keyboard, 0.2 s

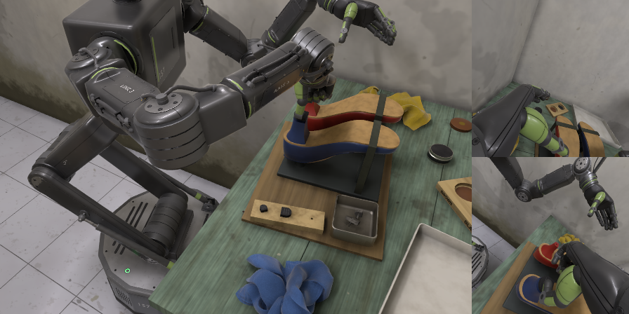R 156 508 713, -1 100 -1, 39 1 92, 21, tips 17 22 106, 17 72 108, 7 44 74, -10 40 66, -21 39 59. L 321 409 882, -2 40 -92, -99 13 8, 96, tips 15 12 123, 21 -106 124, 4 -106 125, -13 -107 122, -28 -104 102. Base. Camera 1474, 0 68 74, 100 0 0

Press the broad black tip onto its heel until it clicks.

R> a1 f7 w1
